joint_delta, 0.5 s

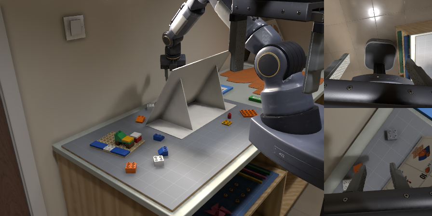R joints 83 34 -10 75 -13 33 45, 19 -790 141, -22 -32 -92, -83 56 0, 46. L joints -31 28 -1 67 -17 94 30, 468 72 454, 0 0 -100, 0 -100 0, 110. Torso joints 574. Base. Camera 812 327 577, -50 -77 -39, -83 56 -3

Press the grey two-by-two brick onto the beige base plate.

R641657562306560512367500 L501500500500500500499500 B500500500
